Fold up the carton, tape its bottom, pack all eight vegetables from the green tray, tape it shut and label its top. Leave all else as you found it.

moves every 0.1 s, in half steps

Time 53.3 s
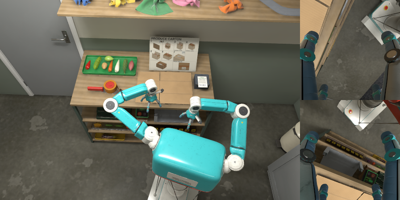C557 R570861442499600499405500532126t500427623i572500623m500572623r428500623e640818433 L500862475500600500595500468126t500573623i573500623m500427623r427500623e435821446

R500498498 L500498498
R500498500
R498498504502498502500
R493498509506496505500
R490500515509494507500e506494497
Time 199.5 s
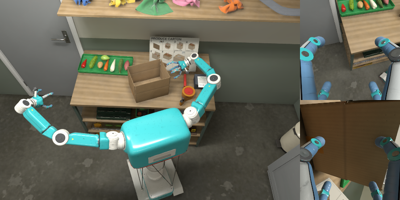C557 R543868556413537468451434557111t500438623i562500623m500562623r438500623e614836507 L320831467521567571581448525110t500561623i561500623m500438623r438500623e363829393

B499500486
B498500476
R503496494 L502496498 B497499466
L502496500500502500500 B497498457
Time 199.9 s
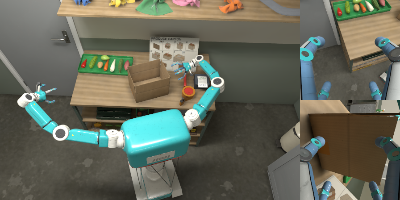C557 R551868552411537473454434559111t500438623i562500623m500562623r438500623e620836499 L324831476525567570583448520110t500561623i561500623m500438623r438500623e362829401

R502498500 L502498502 B497497449
L502498504 B496496442
B495494436
R502496496 L502496498 B495492430
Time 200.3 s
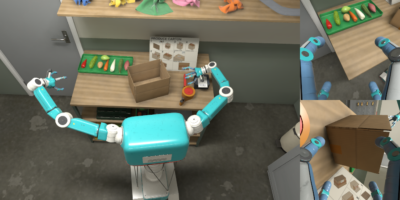C557 R575868540408537489465434567111t500438623i562500623m500562623r438500623e631836479 L338831507538567564585448504110t500561623i561500623m500438623r438500623e361829424

R502498498500502500500 B494490423
L502498502 B494488418
L500498500 B493486415
B493483415
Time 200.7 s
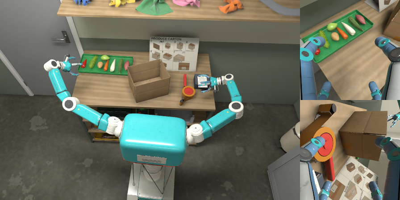C557 R601868520408537511482434573111t500438623i562500623m500562623r438500623e643836448 L363831541551567554584448485110t500561623i561500623m500438623r438500623e366829454

R500498500 B493481413
B493478411
B494476412
B495473411
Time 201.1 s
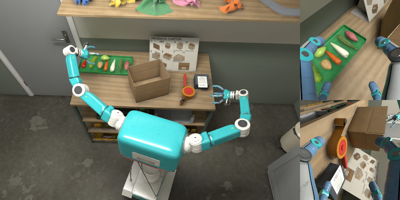C557 R622868494413537531498434575111t500438623i562500623m500562623r438500623e646836415 L394831568562567541579448467110t500561623i561500623m500438623r438500623e378829481

L502498500 B497471413
B498469417
B500466425
L498496500 B501464437
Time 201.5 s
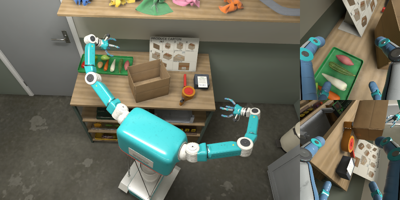C557 R637868466421537549515434574111t500438623i562500623m500562623r438500623e643836383 L431831588570567526569448450110t500561623i561500623m500438623r438500623e396829507

L498498498 B502462450
R498498502 B502460465
B502459476
L494496497 B501458482
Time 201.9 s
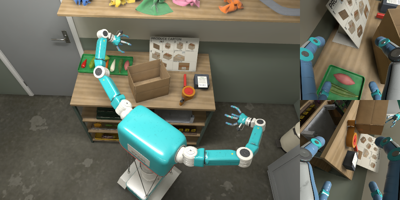C557 R642868453427537557523434572111t500438623i562500623m500562623r438500623e638836366 L450831595572567519564448444110t500561623i561500623m500438623r438500623e409829520

R500496498 L496496498 B501457488
L494496497
B502456494
R498498500500498500500 B501456497
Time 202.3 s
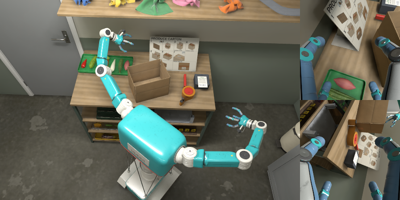C557 R644868450428537559524434571111t500438623i562500623m500562623r438500623e637836363 L454831597572567517562448442110t500561623i561500623m500438623r438500623e412829523

B501455498
L494496495500498500500 B501455493
B501455491
B500455490
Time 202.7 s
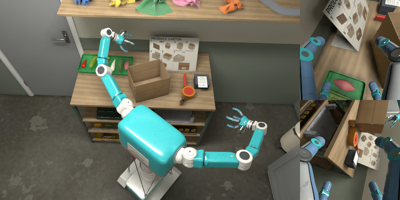C557 R644868449429537559525434571111t500438623i562500623m500562623r438500623e637836362 L456831597572567517562448442110t500561623i561500623m500438623r438500623e413829524

B500455487
B500455483
L504498500 B500454484
B500454485
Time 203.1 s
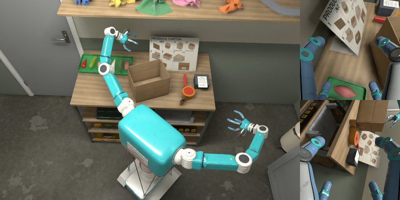C557 R645868444431537562527434570111t500438623i562500623m500562623r438500623e635836358 L463831598573567514560448440110t500561623i561500623m500438623r438500623e417829527

B500453482
R498496496 B500452483
B500452484
B500451483
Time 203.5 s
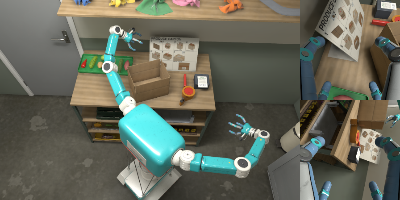C557 R646868436434537566531434569111t500438623i562500623m500562623r438500623e632836351 L474831601573567510557448436110t500561623i561500623m500438623r438500623e423829532

B500450483
B500449484
B499449485
B499448484
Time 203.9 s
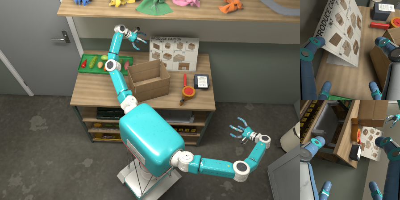C557 R647868430437537568534434567111t500438623i562500623m500562623r438500623e629836346 L481831602574567507554448434110t500561623i561500623m500438623r438500623e429829535

L496496498 B499448479
B499447481
B500446487
B500446485
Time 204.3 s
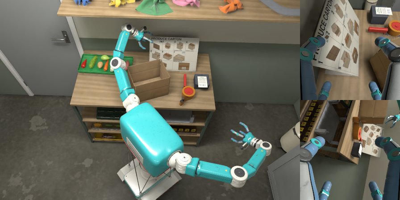C557 R648868419443537573539434564111t500438623i562500623m500562623r438500623e624837338 L497831604574567501548447430110t500561623i561500623m500438623r438500623e437829541

B499445493
B499444498
B498445485
B498445480
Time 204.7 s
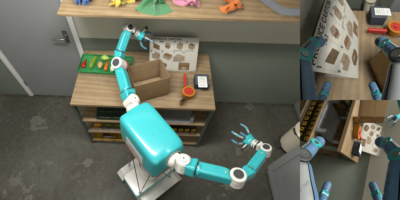C557 R648868418443537573539434564111t500438623i562500623m500562623r438500623e623836336 L498831604574567501548448430110t500561623i561500623m500438623r438500623e440829542

B499444485
B500443489
B500442503
B499441512
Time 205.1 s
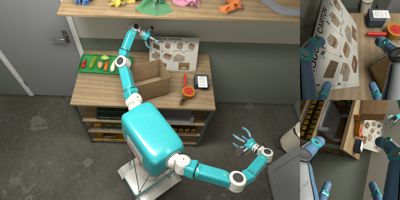C557 R650868415445537575541434563111t500438623i562500623m500562623r438500623e620836331 L503831604574567499547448429110t500561623i561500623m500438623r438500623e446830545

L488494499
B497444484
hold
hold
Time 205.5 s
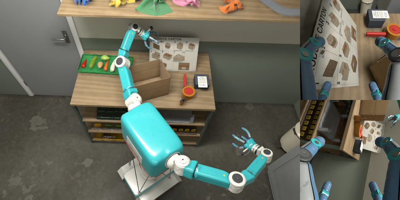C557 R649868411447537576543434562111t500438623i562500623m500562623r438500623e620836330 L508831604574567497545448427110t500561623i561500623m500438623r438500623e446829544

B500443502
B500443506
B499443505
B498443503
